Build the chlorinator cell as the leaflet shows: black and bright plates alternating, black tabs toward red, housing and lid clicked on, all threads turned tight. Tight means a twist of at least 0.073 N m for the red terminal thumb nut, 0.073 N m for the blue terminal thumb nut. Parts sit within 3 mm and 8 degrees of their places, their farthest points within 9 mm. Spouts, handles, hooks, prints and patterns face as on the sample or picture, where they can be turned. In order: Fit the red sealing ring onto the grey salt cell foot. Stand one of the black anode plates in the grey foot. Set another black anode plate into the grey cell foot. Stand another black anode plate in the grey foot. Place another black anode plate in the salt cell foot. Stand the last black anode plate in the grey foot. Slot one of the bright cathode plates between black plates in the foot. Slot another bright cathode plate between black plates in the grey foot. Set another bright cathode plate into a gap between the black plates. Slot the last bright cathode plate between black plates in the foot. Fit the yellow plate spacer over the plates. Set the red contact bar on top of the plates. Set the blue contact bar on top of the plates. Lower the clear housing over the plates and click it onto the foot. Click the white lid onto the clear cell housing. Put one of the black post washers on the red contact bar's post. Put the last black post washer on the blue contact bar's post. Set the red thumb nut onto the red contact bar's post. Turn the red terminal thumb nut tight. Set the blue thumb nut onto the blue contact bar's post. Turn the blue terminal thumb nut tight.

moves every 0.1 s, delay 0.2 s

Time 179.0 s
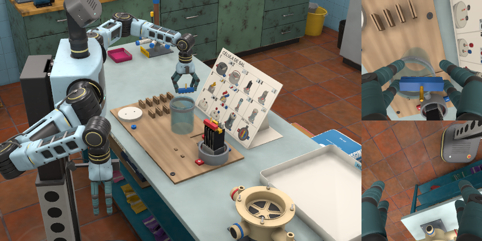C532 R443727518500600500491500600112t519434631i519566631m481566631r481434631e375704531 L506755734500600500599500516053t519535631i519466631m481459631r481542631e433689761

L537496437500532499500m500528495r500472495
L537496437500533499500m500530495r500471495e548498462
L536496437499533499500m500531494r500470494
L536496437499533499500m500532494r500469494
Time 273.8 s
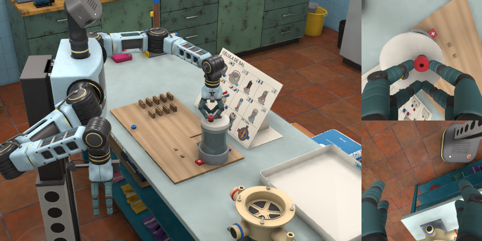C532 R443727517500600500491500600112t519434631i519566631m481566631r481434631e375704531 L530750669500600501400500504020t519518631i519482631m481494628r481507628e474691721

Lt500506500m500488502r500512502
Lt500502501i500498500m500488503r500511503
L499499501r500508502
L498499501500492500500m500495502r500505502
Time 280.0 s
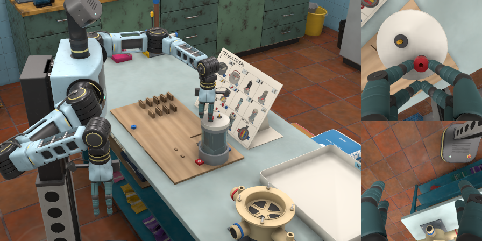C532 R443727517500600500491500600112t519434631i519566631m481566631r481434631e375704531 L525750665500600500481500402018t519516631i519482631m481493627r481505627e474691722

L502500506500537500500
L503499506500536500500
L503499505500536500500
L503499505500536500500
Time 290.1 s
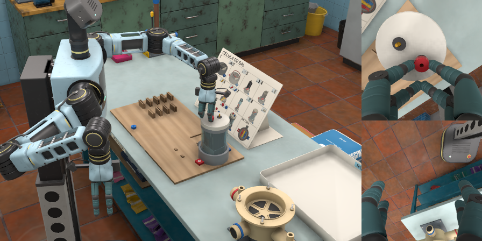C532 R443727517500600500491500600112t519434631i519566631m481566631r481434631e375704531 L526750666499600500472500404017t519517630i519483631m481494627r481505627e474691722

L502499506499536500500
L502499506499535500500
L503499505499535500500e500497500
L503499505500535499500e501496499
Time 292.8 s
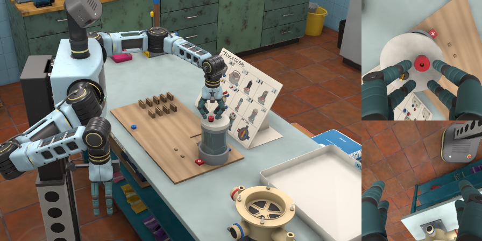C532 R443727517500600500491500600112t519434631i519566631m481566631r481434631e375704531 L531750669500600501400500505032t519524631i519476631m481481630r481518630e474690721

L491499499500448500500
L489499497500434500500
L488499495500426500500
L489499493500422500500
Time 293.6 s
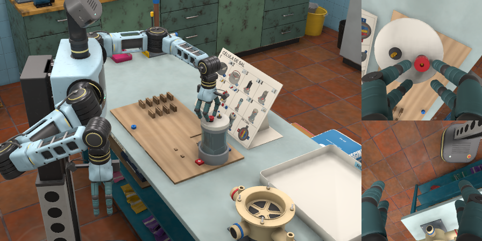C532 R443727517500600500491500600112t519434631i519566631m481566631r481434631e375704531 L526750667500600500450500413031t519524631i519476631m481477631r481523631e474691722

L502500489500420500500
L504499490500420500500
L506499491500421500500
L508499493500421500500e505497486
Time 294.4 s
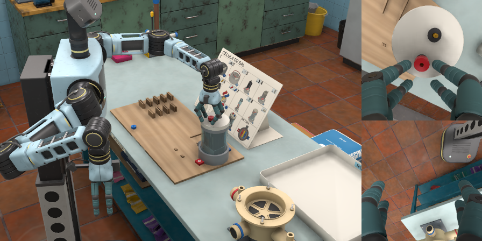C532 R443727517500600500491500600112t519434631i519566631m481566631r481434631e375704531 L529750660499600500593500464031t519523631i519476631m481477631r481523631e476691716

L510499506500421499500
L509500508500422500500
L507500509500428500500
L505500509500438500500
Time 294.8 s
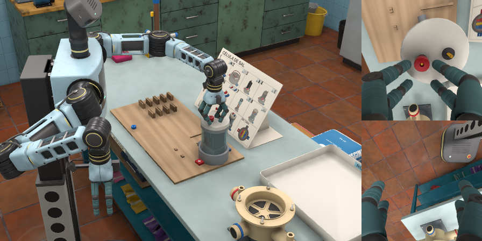C532 R443727517500600500491500600112t519434631i519566631m481566631r481434631e375704531 L532749660500600500588500547031t519523631i519476631m481477631r481523631e477691713

L502499507500458500500
hold
L499499503500490500500
hold
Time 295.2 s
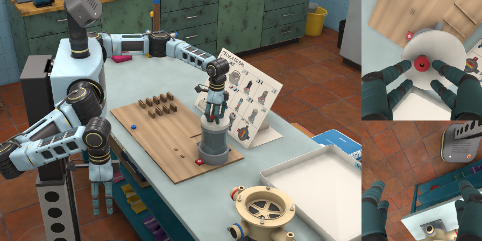C532 R443727517500600500491500600112t519434631i519566631m481566631r481434631e375704531 L535750662500600500537500593031t519523631i519476631m481477631r481523631e477692713

hold
hold
L499500501t499495501i500505501m500505500r500495501
L499501501t499490501i500511501r500490501
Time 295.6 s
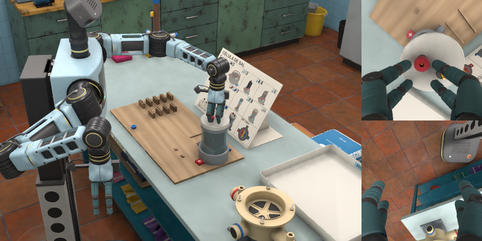C532 R443727517500600500491500600112t519434631i519566631m481566631r481434631e375704531 L535750663500600500528500596031t519523631i519476631m481477631r481523631e477692713

Lt500493500i500510500m500505500r500493500
Li500506500m500505500r500494500
Lt500500499i500500499m500505500
Lt500494498i500508497m500505498r500495498
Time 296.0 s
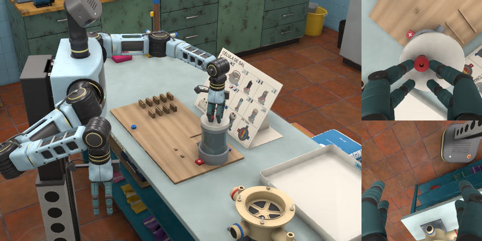C532 R443727517500600500491500600112t519434631i519566631m481566631r481434631e375704531 L535750663500600500528500596020t519518632i519481632m481482631r481516631e477692713

Lt500486495i500519493m500514494r500485493
Lt500480492i500528487m500522488r500476487
Lt500479491i500531484m500522488r500477487
Lt500480491m500516491r500484491
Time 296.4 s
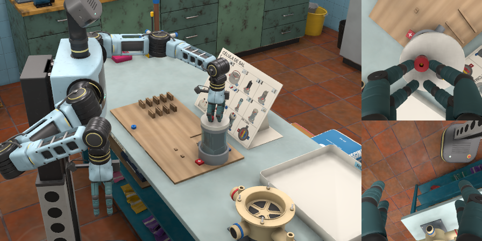C532 R443727517500600500491500600112t519434631i519566631m481566631r481434631e375704531 L535750663500600500529500596019t519517631i519482631m481488629r481510629e477692713

Lt500481492i500530485m500515492r500485492
L499499500500502499500t500482492i500529486r500486492
L498499499500511499500
L498500498500521500500m500514492
L497500497500529500500m500514493
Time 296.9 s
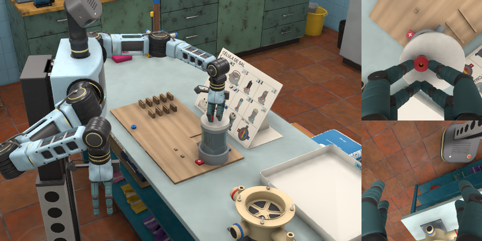C532 R443727517500600500491500600112t519434631i519566631m481566631r481434631e375704531 L535750663500600500529500596017t519516631i519482631m481493627r481504627e477692713

L496500496500534500500t500488495i500521491m500507497r500493497
L495499496500535500500t500492498i500515495m500501500r500499500
L495499497500536500500t500491497i500517494m500502499r500498499
L495500497500535500500t500489496i500519492m500505497r500495497
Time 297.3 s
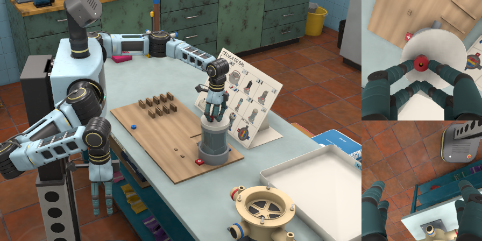C532 R443727517500600500491500600112t519434631i519566631m481566631r481434631e375704531 L534750662500600500553500585018t519516631i519482631m481493627r481504627e477692713

L494500497500536500500t500486495i500521491m500508496r500492496
L494500498500535500500t500485494i500523490m500510495r500491495
L493499498500536500500t500484494i500525489m500511495r500489495
L494499499499535500500t500483493i500527487m500513493r500487493
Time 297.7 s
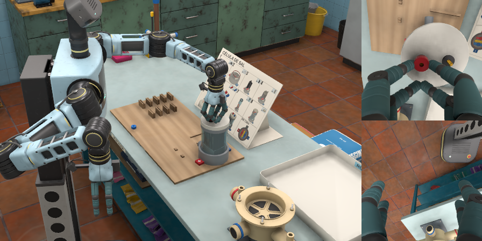C532 R443727517500600500491500600112t519434631i519566631m481566631r481434631e375704531 L533750660500600500581500558018t519517631i519482631m481492627r481505627e477692712

L493499500499536500500t500484494i500525489m500511495r500490495
L493500500500535500500t500486495i500522491m500508496r500492496
L493499501500536500500t500492497i500514495m500501500r500500499
L493499501500535500500r500500499
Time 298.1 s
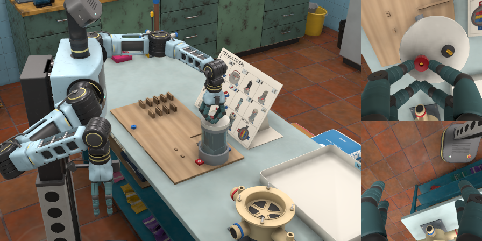C532 R443727517500600500491500600112t519434631i519566631m481566631r481434631e375704531 L531750660500600500597500523018t519516631i519482631m481493627r481504627e477692713

L493499502500536500500m500501500r500499500
L493500502500535500500t500491497m500502499
L493500503500536500500t500490497i500516494m500503499r500497499
L494500503500535500500
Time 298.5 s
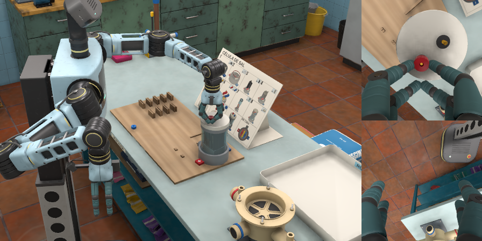C532 R443727517500600500491500600112t519434631i519566631m481566631r481434631e375704531 L530750659500600500599500485019t519517631i519482631m481492628r481506627e476691715

L494499504500536500500
L494499504500536500500m500502499
L494499505499536500500t500491497i500515495r500498499
L495500505499535500500
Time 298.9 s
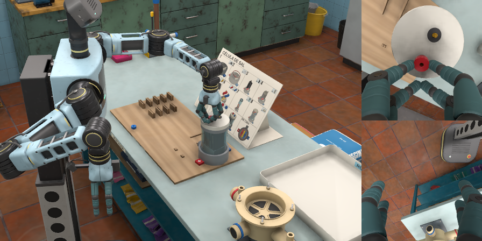C532 R443727517500600500491500600112t519434631i519566631m481566631r481434631e375704531 L528750660500600500586500448018t519517631i519482631m481492628r481505628e476691716

L495500505499535500500
L496500506500535500500
L496500506500536500500
L497500507500536500500
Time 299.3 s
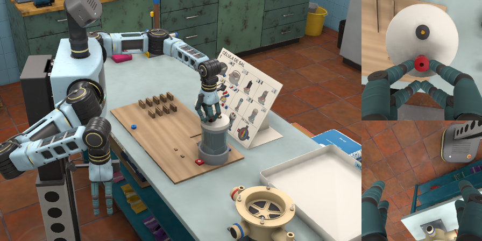C532 R443727517500600500491500600112t519434631i519566631m481566631r481434631e375704531 L526750661500600500560500420019t519517631i519482631m481492628r481505628e475691718

L497500507500536500500
L498500507500536500500t499489496i501518493m500505498r500495498
L499500507500535500500t499487496i501520492m500507497r500493497
L499500500500496500500t499486495i501521491m500508496r500492496
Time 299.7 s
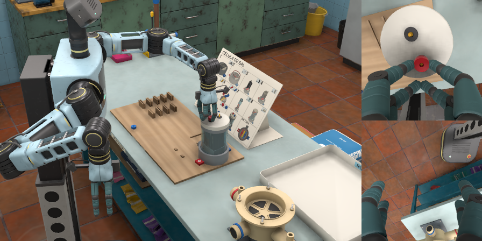C532 R443727517500600500491500600112t519434631i519566631m481566631r481434631e375704531 L526750663500600500525500403018t519517631i519482631m481492628r481505628e475691720

Li501521491
Li501521491
Lt500487495i501521491
hold
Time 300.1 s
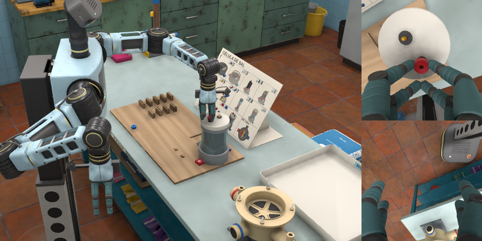C532 R443727517500600500491500600112t519434631i519566631m481566631r481434631e375704531 L526750664500600500513500401018t519516631i519482631m481493628r481505627e474691720

Lt500490496i501517493m500504498r500497498
Lt500492497i501514495m500501500r500500499
L499499501500501500500i501513495m500499500r500501500
L498499502500507500500i501514495m500501500r500499500
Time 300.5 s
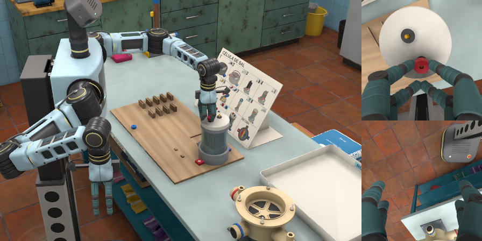C532 R443727517500600500491500600112t519434631i519566631m481566631r481434631e375704531 L526750663500600500519500402018t519516631i519482631m481492628r481505627e474691720

L498499503500513500500i501515494m500502499r500498499
L498499503500513500500t500491497i501515494r500497499
Li501515494
Li501515495
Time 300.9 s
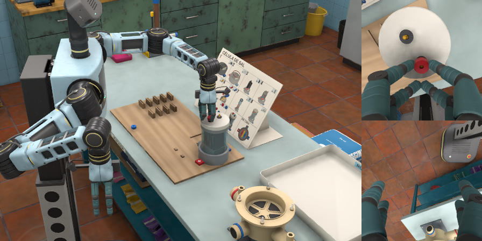C532 R443727517500600500491500600112t519434631i519566631m481566631r481434631e375704531 L526750664500600500511500401018t519517631i519482631m481492628r481506628e474691720

Li501515495
Lt499489496i501518493m500505498r500495498
Lt499488496i501520492m500507497r500493497
L499500502499501500500t499485495i501524490m500510495r500490495
L499500502499506500500t499484494i501526488m500512494r500488494
L498499503500510500500t500483493i501527487m500514493r500487493
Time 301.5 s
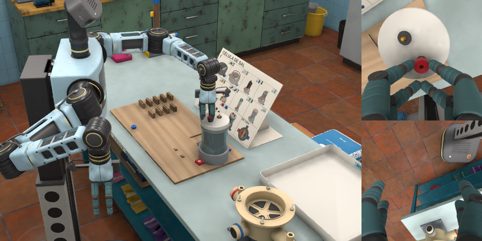C532 R443727517500600500491500600112t519434631i519566631m481566631r481434631e375704531 L526750664500600500506501400018t519517631i519482631m481492628r481505627e474691721

L498499503500510500500i501526488m500512494r500488494
Lt500484493i501525488r500489494
Lt499485494i501524489m500511495r500490495
Li502524489m500510495
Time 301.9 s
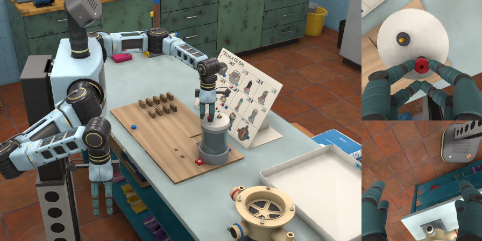C532 R443727517500600500491500600112t519434631i519566631m481566631r481434631e375704531 L526750664499600500499500400017t519516631i519483631m481493628r481504627e474691721

Li502524489
Li502524489
Lt499489496i501518493m500508496r500493496
Lt500496499i500506498m500503499r500498499
Lt500501500i500499500m500499500r500501500
Lt500503500i500497500m500497500r500503500
L499500501t500505500i500495500m500495500r500505500
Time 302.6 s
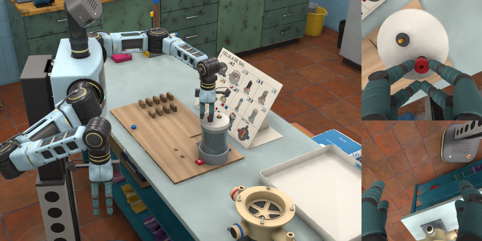C532 R443727517500600500491500600112t519434631i519566631m481566631r481434631e375704531 L526750664499600500496500400018t520517631i519483631m481493628r481505627e474691721

Lt499508500i500492500m500489502r500513502
Lt499505500i500496500m500488503r500514503
Lt499502500m500490503r500512503
Lr500508502
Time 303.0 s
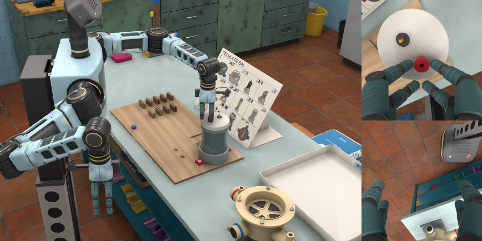C532 R443727517500600500491500600112t519434631i519566631m481566631r481434631e375704531 L526750665499600500496500400028t520522631i519478632m481487628r481510628e474691721

Lm500496501
hold
hold
L498491501t500501500m500498500r500502500
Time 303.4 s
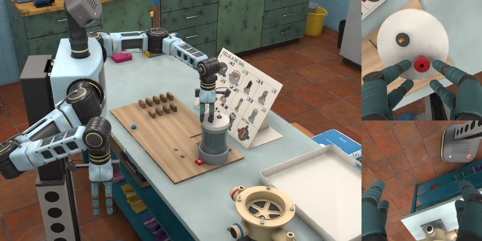C532 R443727517500600500491500600112t519434631i519566631m481566631r481434631e375704531 L526750664499600500496500400033t519524631i519475632m481477631r481523631e474691721

L497483502500499499500
L492477506500494499500
L483479512500486500500
L470493522500473500500
L459509531500462500500
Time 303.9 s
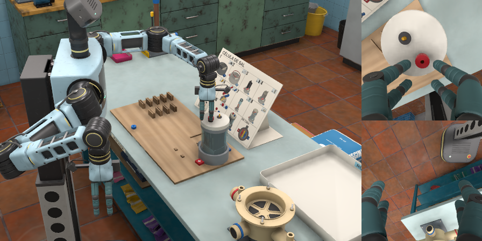C532 R443727517500600500491500600112t519434631i519566631m481566631r481434631e375704531 L525746665500600500497500400033t519525631i519475632m481475631r481524631e474690722

L451522536500455500500
L447530538500451501500
L446533538500450501500
L446535538500449501500
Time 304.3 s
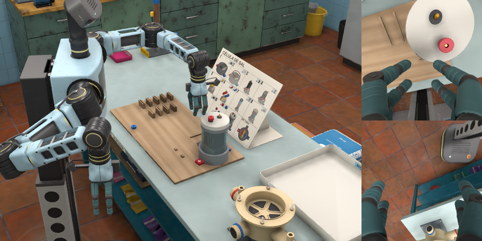C532 R443727517500600500491500600112t519434631i519566631m481566631r481434631e375704531 L515746673501600500531500405034t519525631i519475632m481475631r481525631e468690734

L447535538500449501500
L447535538500449501500
L447535538500449501500
L447535538500449500500
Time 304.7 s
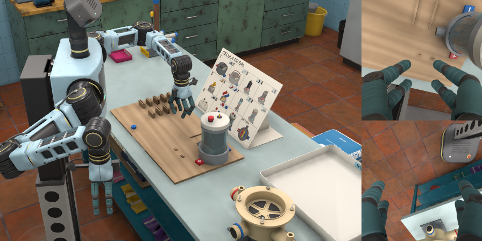C532 R443727517500600500491500600112t519434631i519566631m481566631r481434631e375704531 L499757684501600500576499435034t519525631i519475632m481475631r481525631e456694748

L447535538500449500500
L447535537500449501500
L447534537500450501500
L447534537500450501500
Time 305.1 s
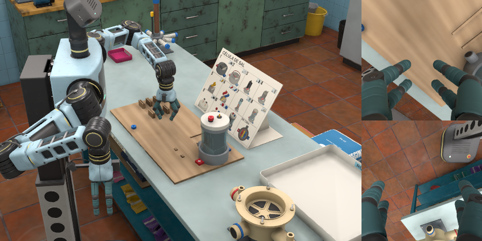C532 R443727518500600500491500600112t519434631i519566631m481566631r481434631e375704531 L482768696501600500599499485034t519525631i519475632m481475631r481525631e440697758

L448534537501450501500
L448534537501450501500
L452532534501453500500
L457528531500458500500
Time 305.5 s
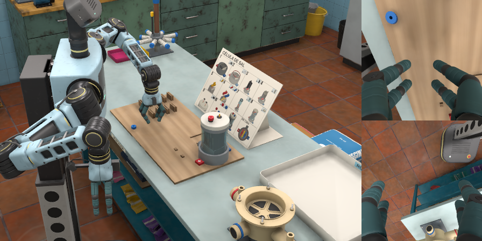C532 R443727518500600500491500600112t519434631i519566631m481566631r481434631e375704531 L466779708500600500592500539034t519525631i519475632m481475631r481525631e422697764

L465522524500467500500
L474516518500475500500
L484510511
L492505506500492501500
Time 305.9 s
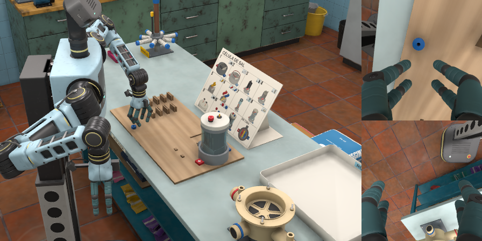C532 R443727518500600500491500600112t519434631i519566631m481566631r481434631e375704531 L452789718500600500564500577034t519525631i519475632m481475631r481525631e408693765

hold
hold
hold
hold
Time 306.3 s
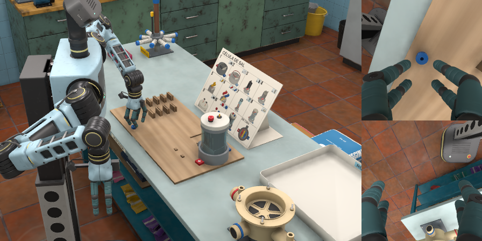C532 R443727518500600500491500600112t519434631i519566631m481566631r481434631e375704531 L448791721500600500553500585034t519525631i519475632m481475631r481525631e405691765

hold
L501500500
L501501499
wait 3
L501508500t500499500m500501500r500499500
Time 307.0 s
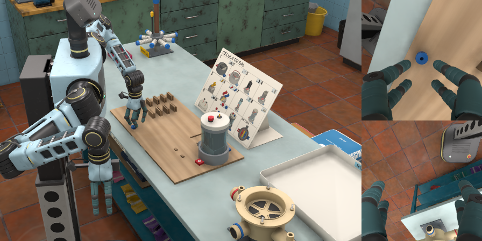C532 R443727518500600500491500600112t519434631i519566631m481566631r481434631e375704531 L448791721499600500553500585034t519525631i519475632m481475631r481525631e406692765

L501516500500500499500
L501521500
L500521500
L500515500
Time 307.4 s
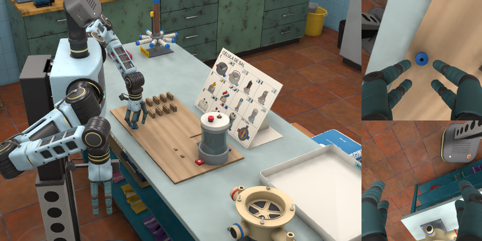C532 R443727518500600500491500600112t519434631i519566631m481566631r481434631e375704531 L449794720500600500553500585033t519525631i519475632m481476631r481524631e407693765

hold
hold
hold
hold
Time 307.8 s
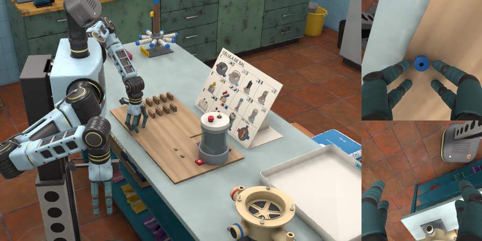C532 R443727518500600500491500600112t519434631i519566631m481566631r481434631e375704531 L449799720500600500553500585033t519524631i519475632m481476631r481524631e410695765

Lt500494500i500506500m500506500r500495500
hold
Lt500494500i500506500m500506500r500495500
Lt500494500i500507500m500506500r500495500
Lt500499500i500502499m500506500r500495500
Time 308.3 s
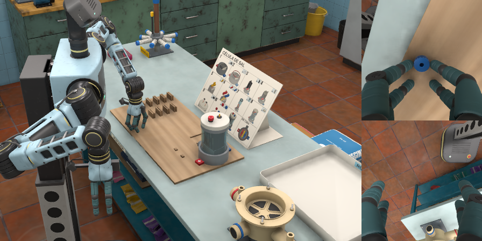C532 R443727518500600500491500600112t519434631i519566631m481566631r481434631e375704531 L449799720500600500553500585023t519519631i519480632m481481631r481520631e410695765

Lm500506500r500495500
Lm500506500r500495500
Lm500506500r500495500
Lm500506500r500495500
